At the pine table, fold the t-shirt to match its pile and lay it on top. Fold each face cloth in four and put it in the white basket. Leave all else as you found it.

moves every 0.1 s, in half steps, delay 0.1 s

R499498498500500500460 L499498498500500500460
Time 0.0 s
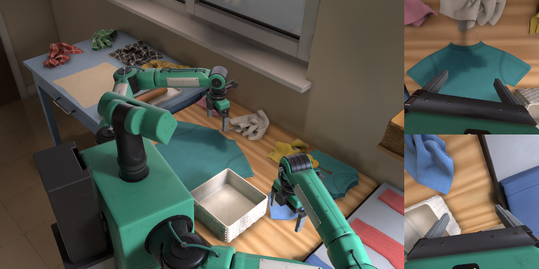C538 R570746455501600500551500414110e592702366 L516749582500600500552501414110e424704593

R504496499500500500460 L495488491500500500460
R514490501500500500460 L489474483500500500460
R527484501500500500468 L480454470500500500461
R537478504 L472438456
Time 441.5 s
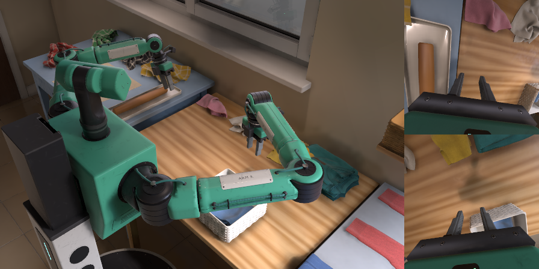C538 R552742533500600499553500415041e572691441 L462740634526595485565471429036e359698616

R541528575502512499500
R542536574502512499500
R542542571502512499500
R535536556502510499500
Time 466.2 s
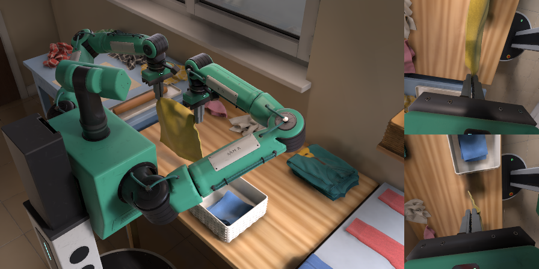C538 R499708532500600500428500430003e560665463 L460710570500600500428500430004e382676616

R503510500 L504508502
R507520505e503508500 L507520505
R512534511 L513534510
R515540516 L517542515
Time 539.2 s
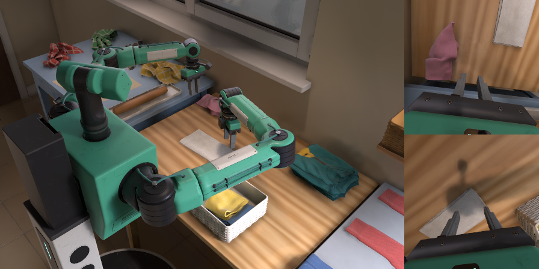C538 R529759563501600496534496406058e560695478 L490749640505599488428495430026e398696618

R483524488501462502500e502514499 L480494532499496493500
R484528487501462502500 L478494533499498493500
R484528487504462502500 L480496532501498494500
R488524489504468502500 L485498525502498496500
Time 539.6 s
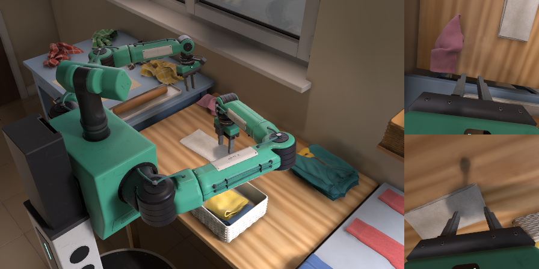C538 R526765561501600498559498419058e561697477 L485749648510599487430498429026e394697619

R491516492501478502500 L488498517502498496500
R495510494500488500500 L493496508
R497502497
L500496497
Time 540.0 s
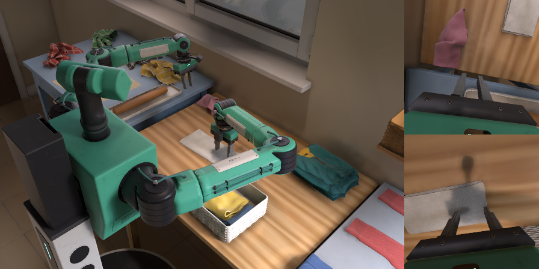C538 R524769559500600500572500431058e561699476 L483749652513598488431500428026e391697619

hold
hold
R499504498
R500510497
R499516496
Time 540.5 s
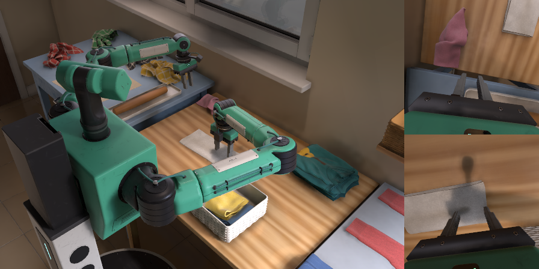C538 R524769560500600500572499431058e561699476 L483748652513598488431500428026e391697619

R499520496
R499524496
R500524497
R500518497
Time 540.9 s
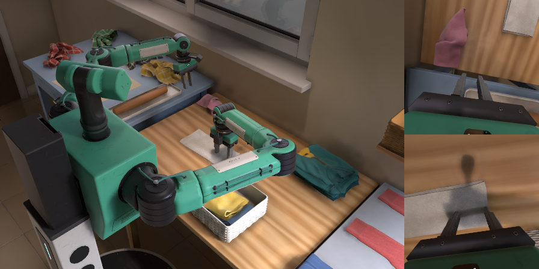C538 R524774559500600500572499431058e561702476 L483748652513598488431500428026e391697619

R500514497
hold
hold
hold
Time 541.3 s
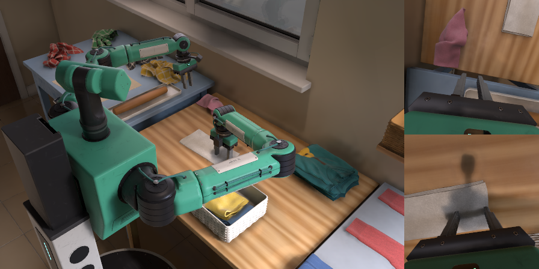C538 R524776559501600500572500431058e561703476 L483748652513598488431501428026e391697619

hold
R500510497500500500490
R500510497500500500490
R500510497500500500490
R502510496498500501490
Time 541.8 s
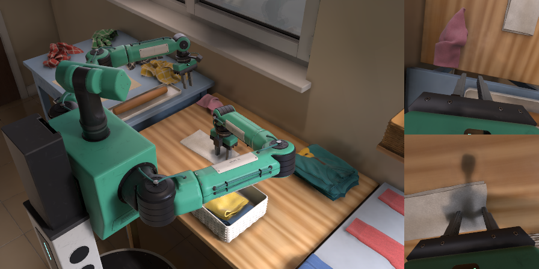C538 R524776559500600500572500431048e561703476 L483748652513598488431501428026e391697619

R502510496498500501490
R501510494500500500490
R501510494500500500490
R501510494500500500490 L500498497
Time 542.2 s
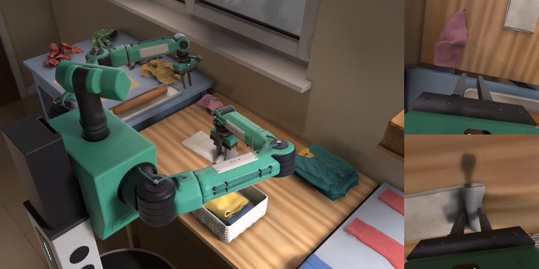C538 R524776559500600500573500431029e561703476 L483748652513598488431501428026e391697619

R501510494500500500490
R500510497500500500490
R500510497498500501490
R499510496498500501493
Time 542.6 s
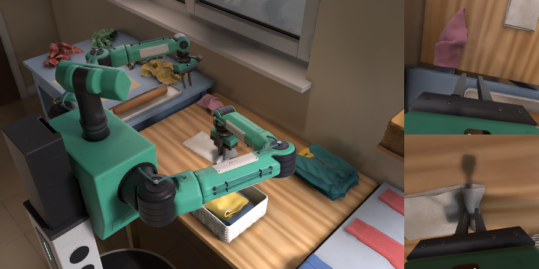C538 R524776559500600501573500431015e561703476 L483748652513598488431501428026e391697619

R499510496500500500493
R500510497499500498494
R500510497499500498494
R497510497500502500494
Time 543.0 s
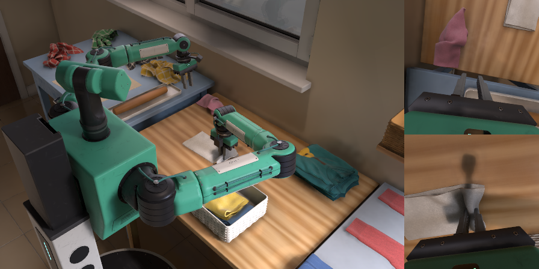C538 R524776559500600500573500431013e561703476 L483748652513598488431501428026e391697619

hold
R500510497498500501500
hold
hold
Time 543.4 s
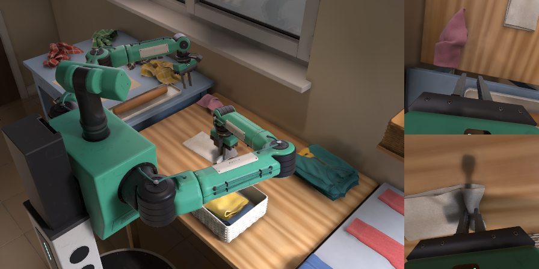C538 R524776559500600500572500431012e561703476 L483748652513598488431501428026e391697619

hold
hold
R497500500
R496490501
R491478505
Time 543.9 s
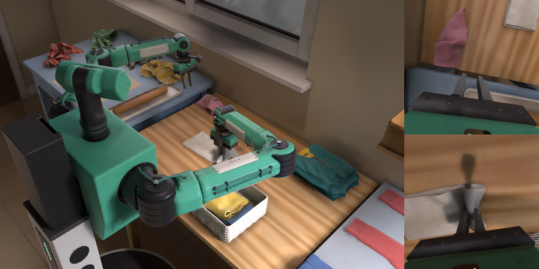C538 R524775559500600500572500431012e561703476 L483749652513598488431500428026e391697619

R488466510
R483460514497500497500
R481460515495500494500
R478464518494500492500
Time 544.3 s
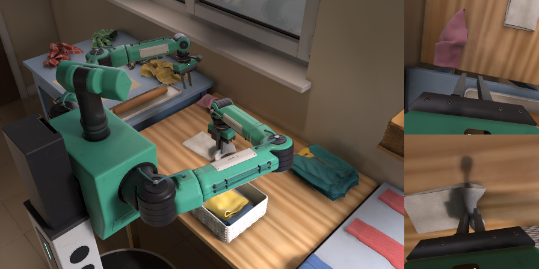C538 R521769562501600498572498431012e559700479 L483748652513598488431500428026e391697619

R477468519494500492500
R475472520492500491500
R474474521491500489500
R470480524491500489500
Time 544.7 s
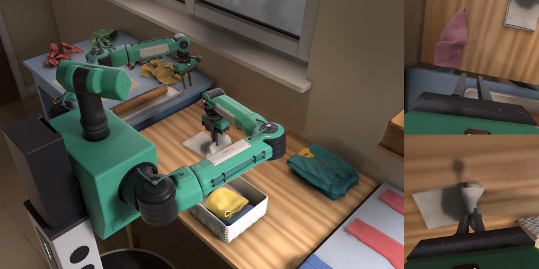C538 R516762567508599493572490431012e554695487 L483748652513598488431500428026e391697619

R472482526491500489500
R476486522492500491500
R481492515495500494500
R489496506497500497500
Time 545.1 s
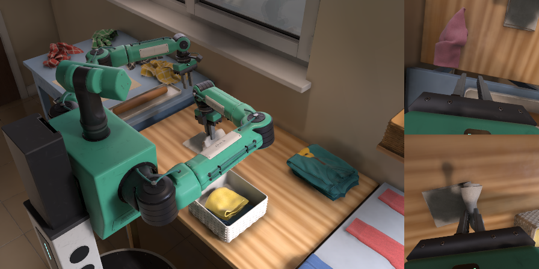C538 R511759572514598487571480432012e546692497 L483749652513598488431500428026e391697619

hold
hold
hold
hold
R494502502497500497500
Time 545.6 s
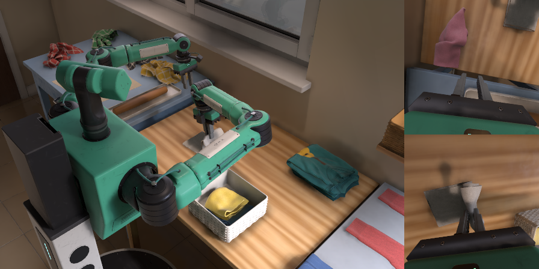C538 R510759573515598486571479432012e544692499 L483748652513598488431500428026e391697619

R488504507493500495500
R481510515490500490500
R477514519489500486500
R477516519487500484500
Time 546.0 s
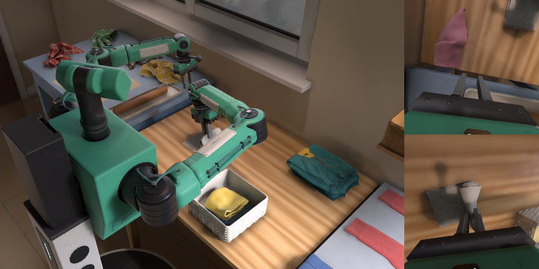C538 R508760575518597482570474433012e540692503 L483749652513598488431500428026e391697619

R478516518489500486500
R481520515489500486500
R481524515490500488500
R483526514491500489500
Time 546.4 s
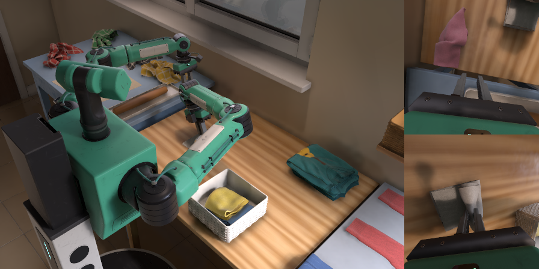C538 R503765579528592473567461436012e528695512 L483749652513598488431500428026e391697619

R483526511492500491500
R486520509495500494495
R491514505499498498495
R496508501502498499495
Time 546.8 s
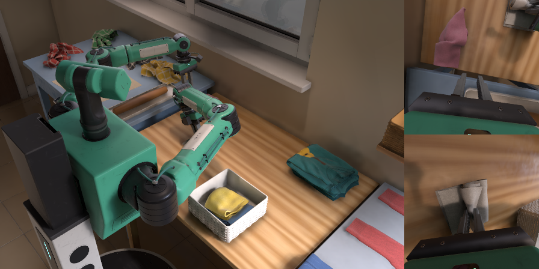C538 R500770582534588467564453439010e519699518 L483749652513598488431500428026e391697619

hold
hold
hold
hold
hold
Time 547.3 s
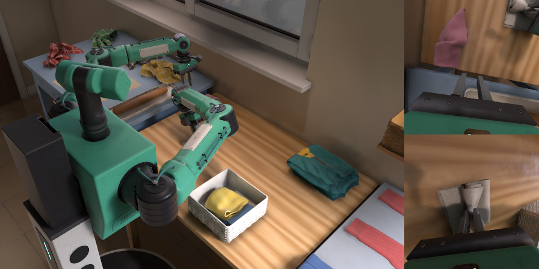C538 R499771583535588468564452439010e518699519 L483749652513598488431500428026e391697619

R500500497500500503521
hold
hold
hold
hold
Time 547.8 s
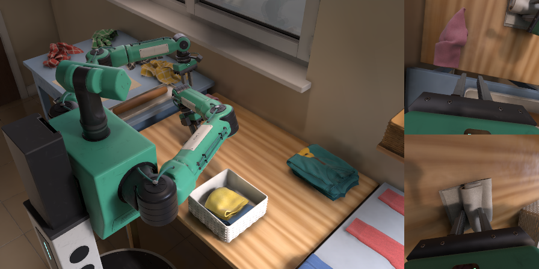C538 R499771583534588467564453440031e518700519 L483749652513598488431500428026e391697619

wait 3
R493498503
R484498513
R475498520
R469496525503500500500
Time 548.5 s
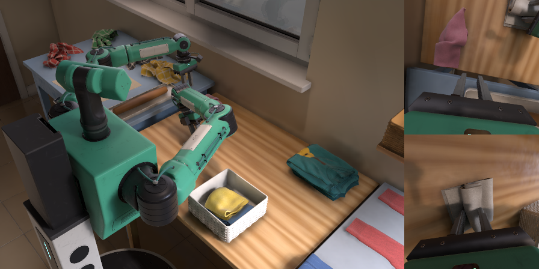C538 R498771584534588467564453440031e516700520 L483749652513598488431500428026e391697619

R464492529508500507500
R467488529513500513500
R476478522517500517500
R486468511518500519500
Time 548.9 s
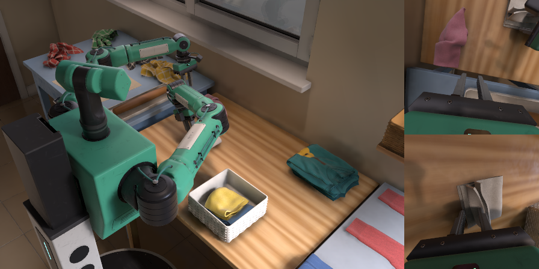C538 R491770591530591471566459437031e510701522 L483749652513598488431500428026e391697619

R494458505519502520500
R496452501519502520500
R502454493515500516500
R510460487513500513500
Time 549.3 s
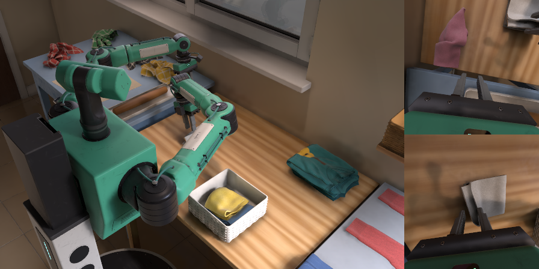C538 R489762593516597484570477433031e519697518 L483749652513598488431500428026e391697619

R521466478510500512500
R527470473509500511500
R529476472508500509500
R521482475506500508500
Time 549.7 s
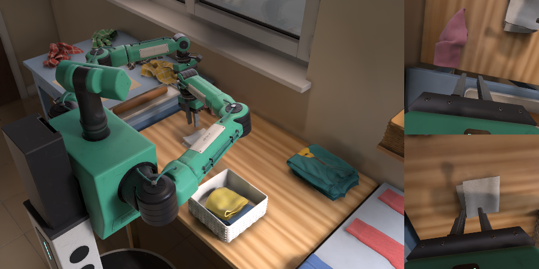C538 R493755589508599492572489431031e530693511 L483749652513598488431500428026e391697619

R511492486
hold
hold
R499498496
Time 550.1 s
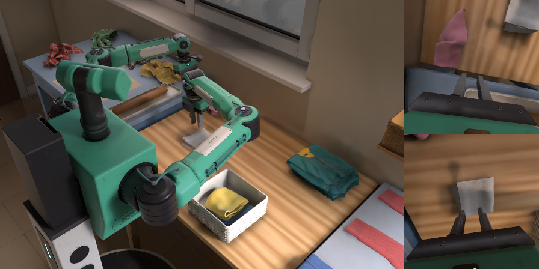C538 R496753586505600495572493431031e536693507 L483749652513598488431500428026e391697619

hold
R502498496500500500516
R511502491501502502500
R520510484505502503500
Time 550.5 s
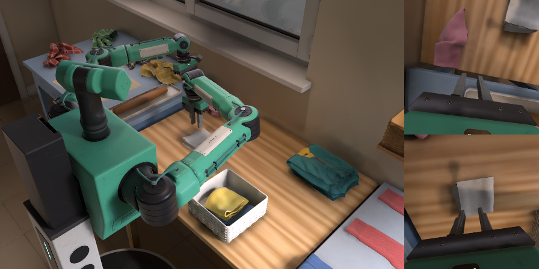C538 R496753586505600495572493431041e536693507 L483749652513598488431500428026e391697619

R532518476508502507500
R536526471509504508500
R536532471509506511500
R531538472509504511500e542524456
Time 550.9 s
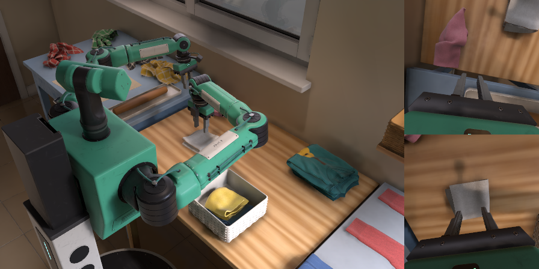C538 R501757582501600500571499430047e543695500 L483749652513598488431500428026e391697619

R525542474509502508500e535528464
R520544476508500507500e528530467
R512538483505500506500e516532479
R508530488504500505500
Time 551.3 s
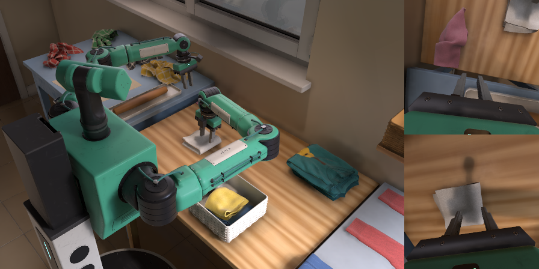C538 R507766577495600506569508428047e551701492 L483748652513598488431501428026e391697619

R503514495
hold
hold
hold
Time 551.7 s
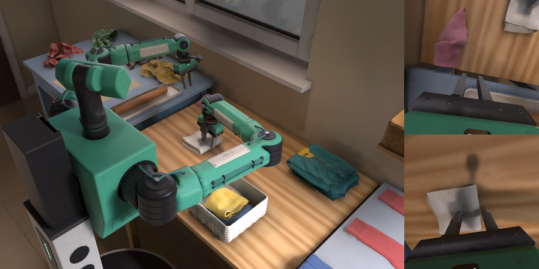C538 R508771576493599507569510429047e553704489 L483749652513598488431500428026e391697619

R500508497
R500522497
R500528497
R500524497
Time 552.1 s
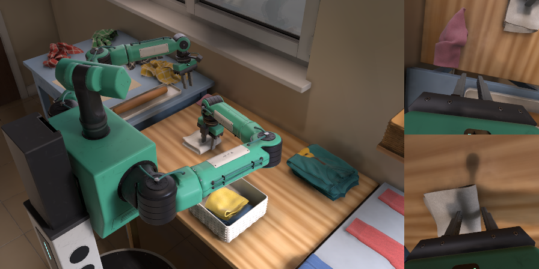C538 R508774576493599507569510429047e553705489 L483749652513598488431500428026e391696619

R500516497
hold
hold
hold
R500508497499500498460
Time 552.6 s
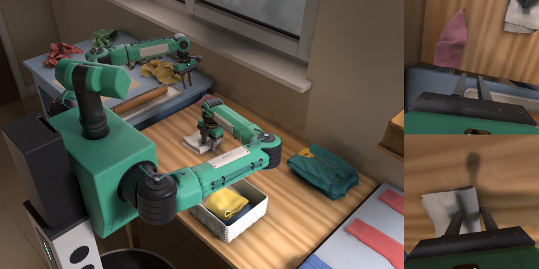C538 R508775576492599508569511429046e553707489 L483748652513598488431501428026e391697619

R500508497499500498460
R499508496499500498460
R502508493497502500490
R501512494497500500495
